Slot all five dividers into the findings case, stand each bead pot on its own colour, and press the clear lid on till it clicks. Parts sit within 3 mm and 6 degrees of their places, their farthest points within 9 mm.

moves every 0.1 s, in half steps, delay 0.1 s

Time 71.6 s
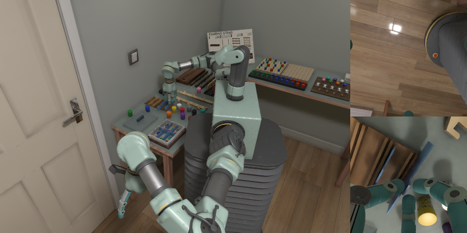C537 R488735600500600500584500446014t500485647i513508647m487508647e558664604 L473681370500600500481500598142t500582647i571459647m429459647e516646320

hold
hold
Rt500505500i495497500m505497500
R502498501
Rt500505500i495497499m505497499
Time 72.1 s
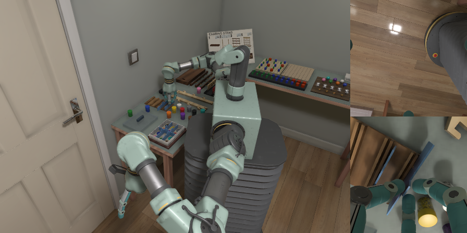C537 R488736600500600500584500446010t500487647i511506647m489506647e558664604 L473681370500600500481500598142t500582647i571459647m429459647e516646320

Rt500505500i494497499m506497499
Rt500503499i496497498m504497498
Rt500508495i490493493m511493493
Rt500513492i484490488m516490488
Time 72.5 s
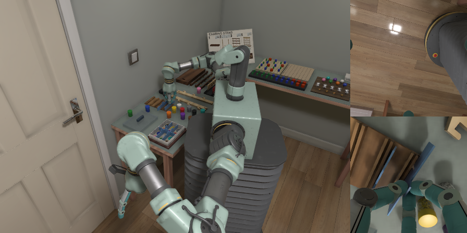C537 R488736600500600500585500447003t500490647i508505647m492505647e558664604 L473681370500600500481500598142t500582647i571459647m429459647e516646320

Rt500514491i483490488m517489488
R501492498t500514492i485490489
R501482498i485490490m515490490
R501464498
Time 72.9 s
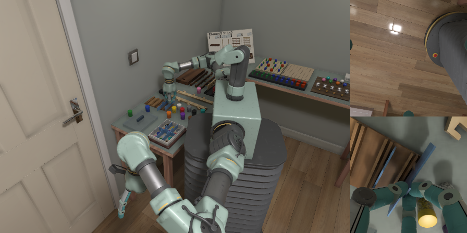C537 R488735600500600500584500447000t500491646i506504646m494504646e558664604 L473681370500600500481500598142t500582647i571459647m429459647e516646320

R503448499
R504432491500492500500
R503420473501478498500
R505428446501458498500e492482502
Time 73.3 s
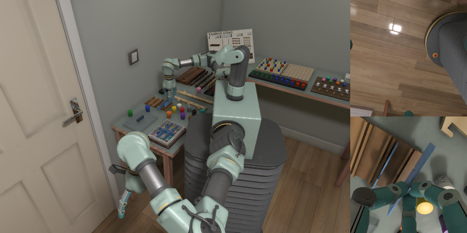C537 R488727599500600500586500448000t500491646i506504646m494504646e558662604 L473681371500600500481500598142t500582647i571459647m429459647e516646320

R506452418503438499500e487484501
R509476396503424499500i486489490m514489490
R510492384503418499500
R510498380502416501500
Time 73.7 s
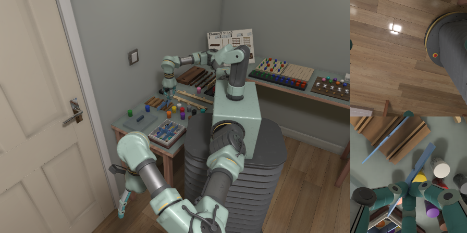C537 R489720584500600502599500486000t500491646i506504646m494504646e557660604 L473681370500600500481500598142t500582647i571459647m429459647e516646320

R510500377502416501500
R511500378502414501500
R511500378502414501500
R510500380502416501500
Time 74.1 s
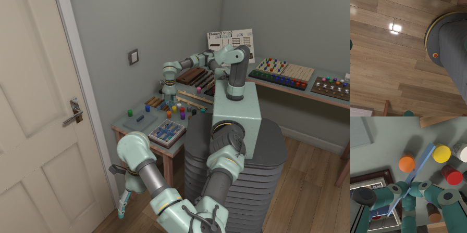C537 R490720567498600503596501527000t500491646i506504646m494504646e551660603 L473681370500600500481500598142t500582647i571459647m429459647e516646320

R510500380501416503500
R511504382501418503500
R510514387501420503500
R510526408499436502500i486489490m514488490e427510476
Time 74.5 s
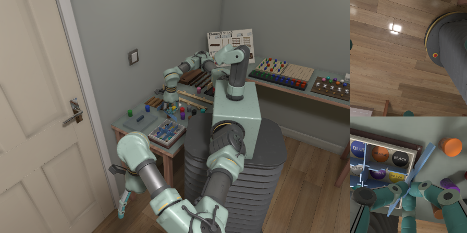C537 R491721545495600503569501572000t500491646i506504646m494504646e536662600 L473681370500600500481500598142t500582647i571459647m429459647e516646320

R507538442500460500500
R503536473
hold
R503510499
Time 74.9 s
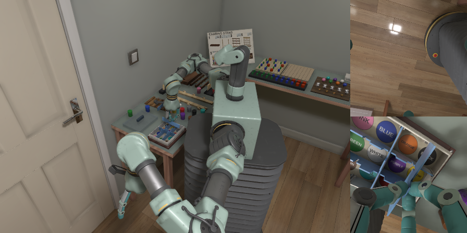C537 R492727538495600502556501583000t500491646i506504646m494504646e530664597 L473681370500600500481500598142t500582647i571459647m429459647e516646320

hold
Ri487488490m513488489
hold
hold
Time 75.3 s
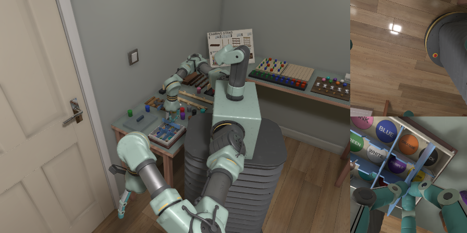C537 R492727538495600502556501583000t500491646i506503646m494503646e530664597 L473681370500600500481500598142t500582647i571459647m429459647e516646320

hold
R503498502
hold
hold
R502498501t500515492m512488491
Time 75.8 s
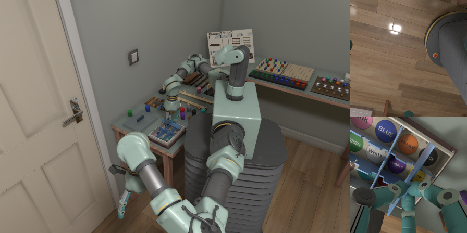C537 R492727538495600502556501583000t500490646i506503646m494503646e530664597 L473681370500600500481500598142t500582647i571459647m429459647e516646320

hold
hold
R502498501499500502500
R503502499
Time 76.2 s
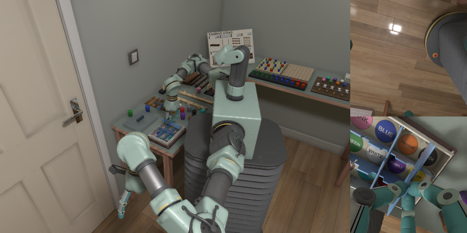C537 R492727538495600502556501583000t500490646i506503646m494503646e530664597 L473681370500600500481500598142t500582647i571459647m429459647e516646320

R504504501t500515491i488489491m512488490
R503508499501502503500
R504510498
R507508497t500514493i484491489m516491489
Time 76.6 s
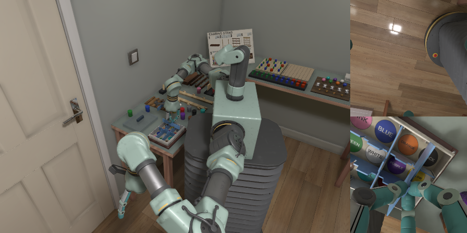C537 R492729538494600502556502583000t500490646i506503646m494503646e531665597 L473681370500600500481500598142t500582647i571459647m429459647e516646320

R506506499498500499500
R503506499498500496500
R501508503494500494500
R498510503494500494500
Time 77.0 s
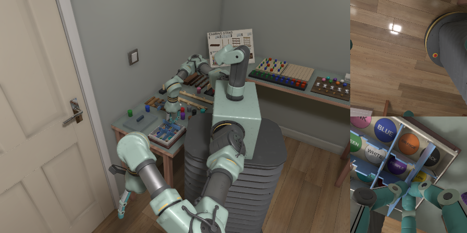C537 R492730538495600501557502582000t500491646i506504646m494504646e531665597 L473681370500600500481500598142t500582647i571459647m429459647e516646320

R498512503494500494500
R499512502
R501514503
R502516501
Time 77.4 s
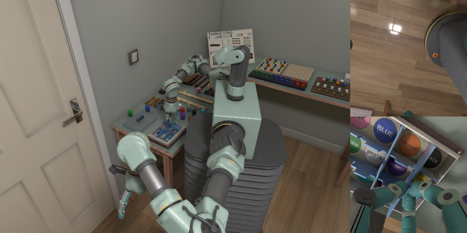C537 R492731538498600498557503582000t500491646i506504646m494504646e531666598 L473681370500600501481500598142t500582647i571459647m429459647e516646320

R501518503
R501520503
R501522503
R501520503
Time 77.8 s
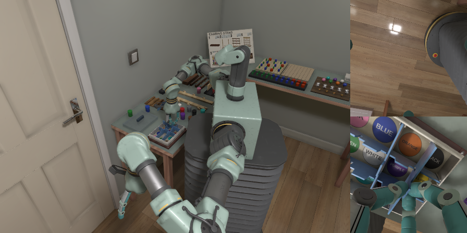C537 R492733538498600498557503582000t500491646i505504645m494504646e531667597 L473681370500600501481500598142t500582647i571459647m429459647e516646320

R501498503
hold
hold
hold
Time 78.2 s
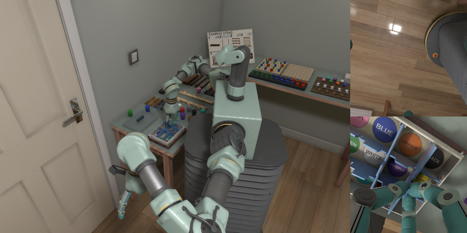C537 R492733538498600498557503582000t500491646i505504645m494504646e531667597 L473681370500600500481500598142t500582647i571459647m429459647e516646320

hold
hold
R501498503t500507496i492495495m508495495
R501496503t500501500i499500500m501500500
Rt500499500i501501500m499501500
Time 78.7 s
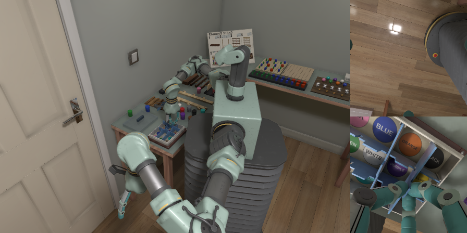C537 R492733538498600498557503582000t500491646i506504645m494504646e531667597 L473681370500600500481500598142t500582647i571459647m429459647e516646320

Rt500498500i502501500m498501500
Rt500497499i503501499m497501499
Rt500492500i508504500m493504500
R502492501t500484500i515508501m486508500
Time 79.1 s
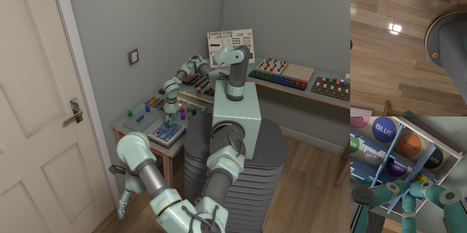C537 R492733538498600498557503582005t500488647i507505646m491506646e531667598 L473681370500600500481500598142t500582647i571459647m429459647e516646320

R502484501t500478500i521512501m480511500
R502478501t500475500i524513501m476513500
R501478498t500483500i518510500m482510500
R499480494501500498500i511506500
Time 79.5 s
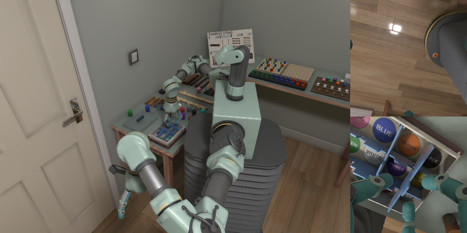C537 R492731538498600498557503582057t500461647i530518647m469518646e531666598 L473681370500600500481500598142t500582647i571459647m429459647e516646320

R496484492
R493490488
R490494486501498498500
R489498483
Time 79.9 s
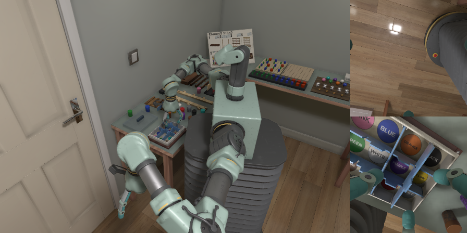C537 R491729537499600499557502582071t500456647i537522647m462522646e529665597 L473681370500600500481500598142t500582647i571459647m429459647e516646320

R489498483501498498500
R489498483501500498500
R491498484
R495498489
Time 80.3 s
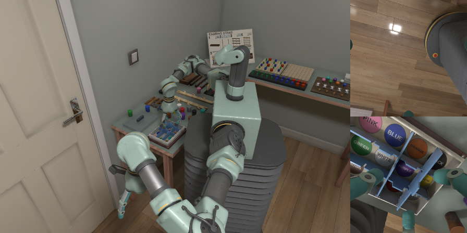C537 R489728534500600499556501583071t500456647i537522647m462522646e525665595 L473681370500600500481500598142t500582647i571459647m429459647e516646320

hold
hold
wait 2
R502502501
R502508501
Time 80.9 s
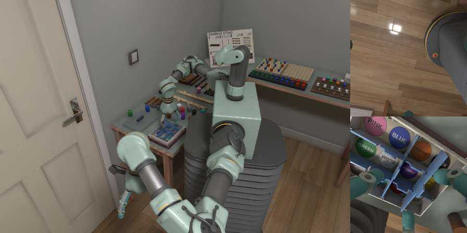C537 R488728533500600500556500583071t500456647i537522647m462522646e523665594 L473681370500600500481500598142t500582647i571459647m429459647e516646320

R502512501
R503514499
R501512498
R501512498
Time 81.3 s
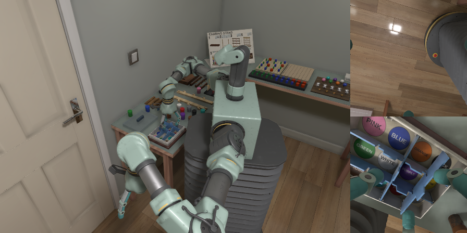C537 R488731533500600500556500583071t500456647i537522647m462522646e523667594 L473681370500600500481500598142t500582647i571459647m429459647e516646320

R502512501
R502514501
R503516502i502500501
R502518501
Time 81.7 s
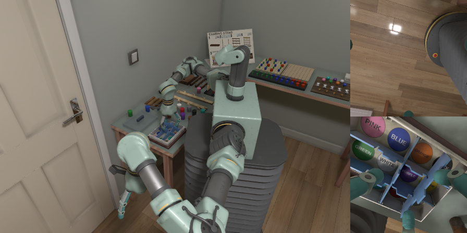C537 R488732533499600500556500583071t500456647i537522646m462522646e523667594 L473681370500600501481500598142t500582647i571459647m429459647e516646320

R504520501
R504520501
R504522501
R503522502i501500502
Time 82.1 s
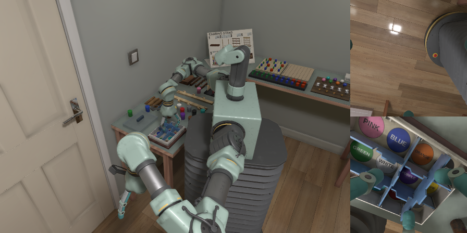C537 R488734533499600501556500583072t500456647i538522646m463522646e523668594 L473681370500600501481500598142t500582647i571459647m429459647e516646320

R503522502m498500502
R503522502
R503522499i500500501
R503522499
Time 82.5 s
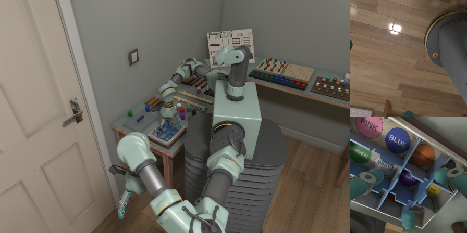C537 R488735533500600501556500583071t500456647i538522647m463522646e523669593 L473681370500600501481500598142t500582647i571459647m429459647e516646320

hold
R503516502
Rm497500502
R503516502
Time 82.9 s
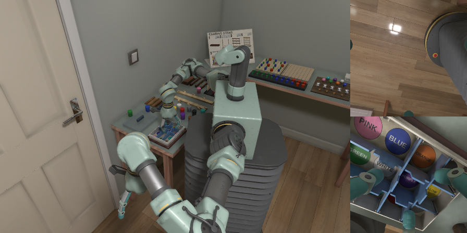C537 R488736533500600501556499583072t500456647i538522647m463522646e522670593 L473681370500600501481499598142t500582647i571459647m429459647e516646320

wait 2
R504494501497504501500t500508500i494496500m506496501
R503472507497514501500t500512500i490494500m510494500
R498456535499536502500t500513500i489494500m511493500
R491448571499558502500t500513500i489494500m512493500
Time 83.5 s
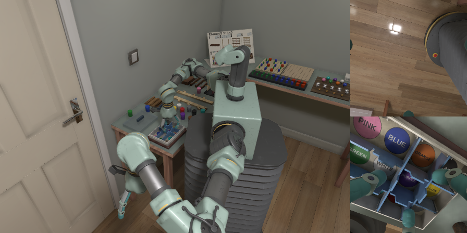C537 R488736533501600500558499582061t500463647i534520647m467520647e522669593 L473681370500600500481500598142t500582647i571459647m429459647e516646320

R485460603499574502500t500513500i489494500m511493500
R481476622499582502500t500513500i489494500m511493500
R480490631500586500500t500506499i489493499m510494499
R478496634500586500500t500506499i495497499m506497499
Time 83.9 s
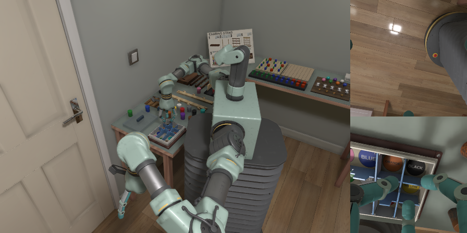C537 R486729547500600500583500556030t500479647i521512647m480511647e533666598 L473681370500600501481500598142t500582647i571459647m429459647e516646320

R477498636500586500500t500504500i495497500m504498500
R477496636502586501500t500504499i497498498m504498498
R479496637502586501500t500501500i498499500m502499500
R480496635503584499500i499499500
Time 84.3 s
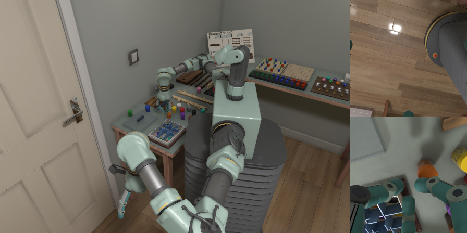C537 R481729571500600499600500504014t500485646i514508646m487507646e546664602 L473681370500600500481500598142t500582647i571459647m429459647e516646320

R481498634501584498500
R479500625500580500500
R484510600502566501500
R490516570502546501500
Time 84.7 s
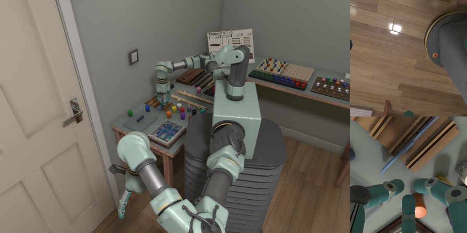C537 R478729590501600499593499464014t500485646i514507646m487507647e547664602 L473681370500600500481500598142t500582647i571459647m429459647e516646320

R496516538502526501500
hold
hold
hold
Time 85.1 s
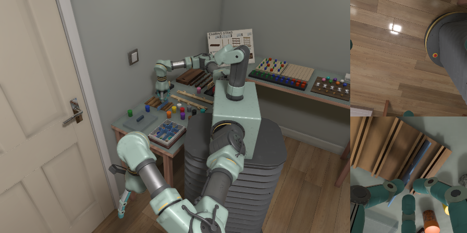C537 R477731599500600499584500445014t500485646i513507646m487507647e547665602 L473681371500600500481500598142t500582647i571459647m429459647e516646320

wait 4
R502496497
hold
hold
hold
R502506501
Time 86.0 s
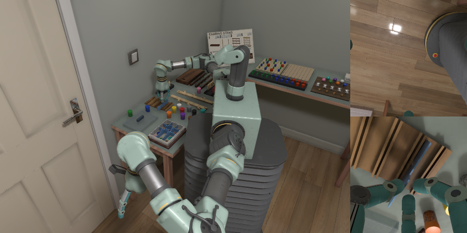C537 R477731599500600500584500445014t500485646i513507646m487507647e547665602 L473681370500600500481500598142t500582647i571459647m429459647e516646320

R502516501
R503522499
R501522498
R501514498
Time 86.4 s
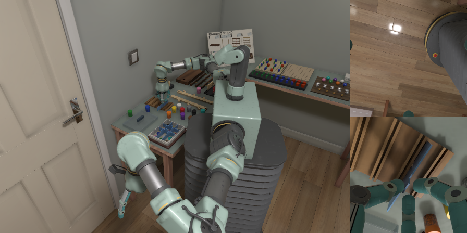C537 R477734599500600500584500445014t500485646i513507646m487507647e547666602 L473681370500600500481500598142t500582647i571459647m429459647e516646320

hold
hold
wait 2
Rt500504500i496498500m504498500
hold
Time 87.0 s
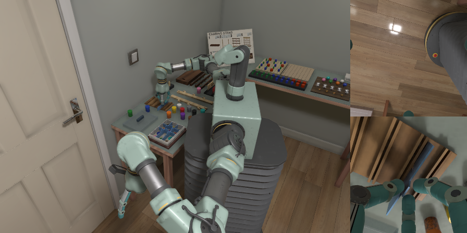C537 R477736599500600500584500445014t500485646i513507646m487507647e547667602 L473681370500600500481500598142t500582647i571459647m429459647e516646320

Rt500504500i496498500m505497500
Rt500504500i495498500m505497500
R501498498500502500500t500501500i495498500m505497500
Rt500499500i495497500m501500499
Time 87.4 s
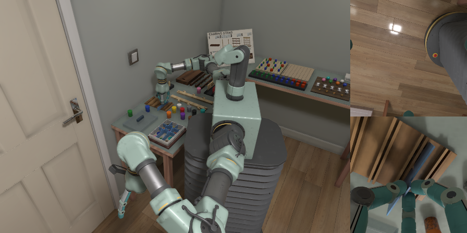C537 R477736599500600500584500445006t500489647i510506647m491505647e547667602 L473681370500600500481500598142t500582647i571459647m429459647e516646320

Rt500502499i498498499m503498498
Rt500508496i493495495m509495494
Rt500514493i487492490m516491490
Rt500515492i484490488m518489488
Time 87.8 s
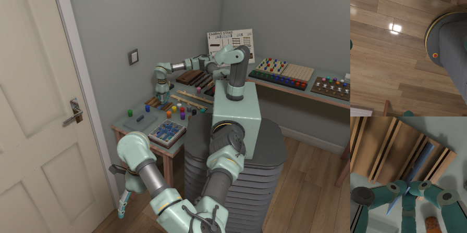C537 R477736599500600500583500444002t500489647i507504647m493504647e547667602 L473681370500600500481500598142t500582647i571459647m429459647e516646320

R503492499
R503482499i484490489
R502464501
R502446501
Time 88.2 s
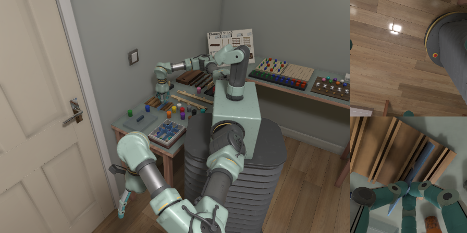C537 R477734599500600500583500444000t500491646i506504646m495504646e547666602 L473681370500600500481500598142t500582647i571459647m429459647e516646320

R502430487500490500500
R504420462503474499500
R505428427503454499500
R508452390503436499500e482482498
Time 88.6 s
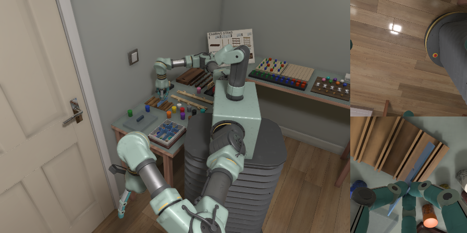C537 R477726597500600500586500448000t500491646i506504646m495504646e547664602 L473681371500600500481500598142t500582647i571459647m429459647e516646320

R509478364503424499500e470488495
R510492351503418499500
R511498346503414499500
R511500346502414501500
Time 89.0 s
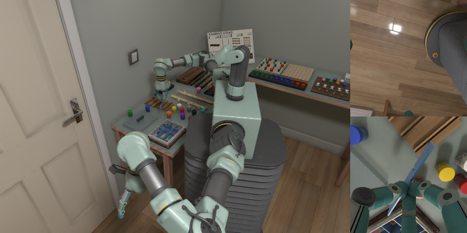C537 R478720575499600502600501491000t500491646i506504646m495504646e541661601 L473681370500600500481500598142t500582647i571459647m429459647e516646320

R511500346502414501500
R511500346502414501500
R511500346502414501500
R510500348501414503500
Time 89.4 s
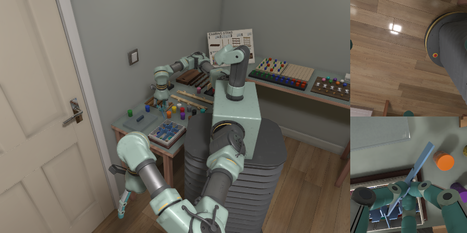C537 R478720553498600503595501533000t500491646i506504646m495504646e532662598 L473681370500600500481500598142t500582647i571459647m429459647e516646320

R511506354499416502500
R510514362499422502500
R510526391499438502500
R506536432499462502500
